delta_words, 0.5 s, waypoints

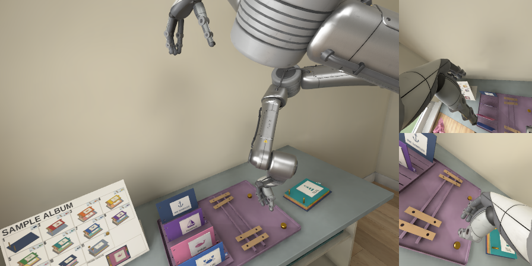R 161 592 591, 4 98 -17, -28 17 95, 25, tips 15 30 134, 25 71 136, 7 71 135, -11 72 131. L -14 -16 618, 0 100 0, 87 0 -49, 104, tips 9 10 133, 25 -112 135, 6 -113 135, -11 -113 131. Base. Camera 690, -7 38 92, 98 18 0

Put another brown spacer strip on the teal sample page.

R left 55 down 30 near 35 tipaway 10 ccw 5 tipleft 3 close 1t500500500i500500500m500500500r500500500 L right 0 tipaway 0 B500500500
